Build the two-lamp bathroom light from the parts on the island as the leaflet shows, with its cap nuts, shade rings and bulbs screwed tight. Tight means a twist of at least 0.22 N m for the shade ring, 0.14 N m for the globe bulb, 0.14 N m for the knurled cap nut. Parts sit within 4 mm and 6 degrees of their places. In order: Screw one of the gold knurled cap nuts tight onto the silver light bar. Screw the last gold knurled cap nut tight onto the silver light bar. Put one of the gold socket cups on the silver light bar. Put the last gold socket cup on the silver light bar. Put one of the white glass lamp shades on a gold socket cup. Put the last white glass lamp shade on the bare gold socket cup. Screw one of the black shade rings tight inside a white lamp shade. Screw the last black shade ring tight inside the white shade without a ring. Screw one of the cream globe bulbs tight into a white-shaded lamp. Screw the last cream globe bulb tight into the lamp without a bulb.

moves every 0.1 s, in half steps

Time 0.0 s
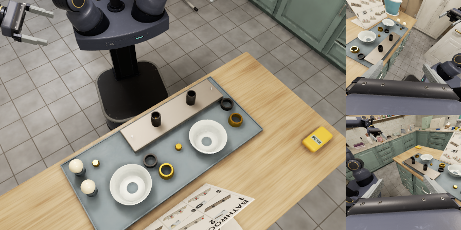C559 R398667432592540505501508400110e360617502 L522666480447561441418479553110e503618573

R499498502 L499500502
B503498503
B512492511
B524485522
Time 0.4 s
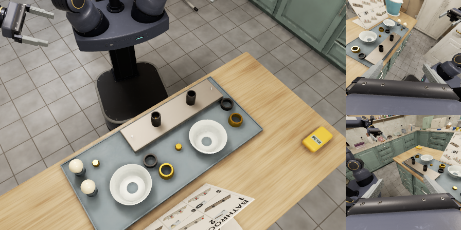C559 R399666429592540506504508400110e360617499 L523666479448561440417480551110e502618572

B536478533
R500504493 L500500493 B545474541
B552470547
L500500496 B553469548
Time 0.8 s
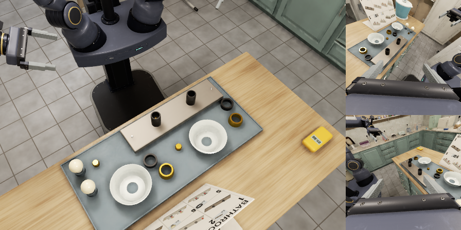C559 R410667403590540518516508402110e362617471 L526666468456561434411479541110e495618559

B554468549
B549471545
B543475540
B534480532
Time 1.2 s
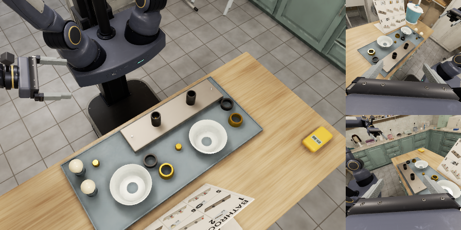C559 R424667378587539529528509404110e369617439 L531666457465561429407479529110e489618544

B521487520
B509494509
hold
hold
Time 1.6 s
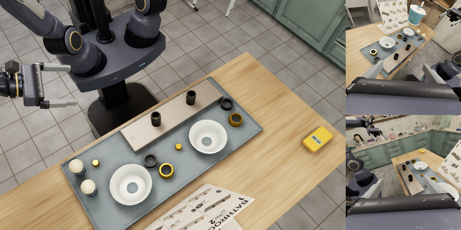C559 R427666375586540531530508405110e371617431 L532666456466561428406479527110e487618540

hold
hold
hold
hold
hold
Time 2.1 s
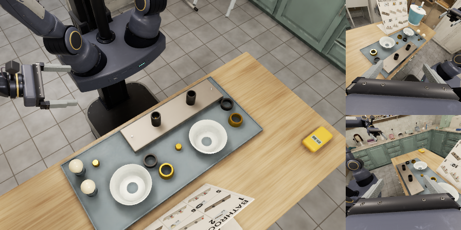C559 R427667375586540531530509405110e371617430 L533666456466561428406479527110e487618540

R502520492481492500460 L494510482500502496460
R503544483457480502460 L487524459502506489460
R506562475431466502460 L480540436504516479460
R505568473416454503500 L476546424505524468500
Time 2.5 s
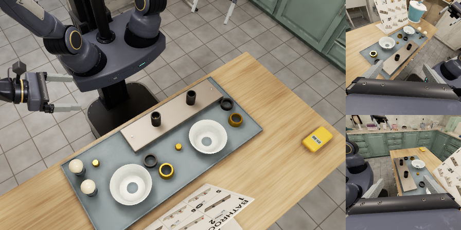C559 R428674372582548530542483411104e371619427 L530670448467564431406486532110e490617538

R506572471408444505460 L475554414508530460500
R504572470410438506460 L474556412508532460460
R503570472414432506466 L474556412508534460460
R503570472418426508500 L473556413509536461471
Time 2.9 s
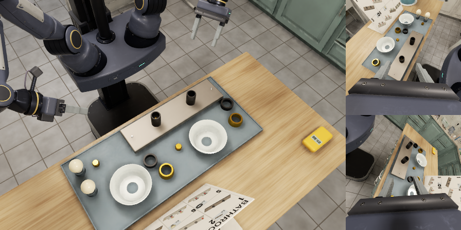C559 R429690365568569525573442463047e371621421 L525682430472577442415509553069e500617527

R502570471424424510500 L474556416508536463500
R503568472430422511500 L475554417509538466500
R501566472435418514500 L475554417510538468500
R502566473439412516500 L476556415511538470500
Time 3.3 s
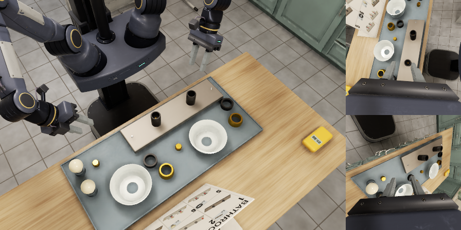C559 R430705359549585519576448539042e372624414 L520694412478587456437522575043e508618508

R502568471445408518500 L474558416513540471500
R502566471451406519500 L474558416512542472500
R501566472457404521500e511528451 L475558417513542475500
R501566475460402523500e515532448 L477558418515544476500
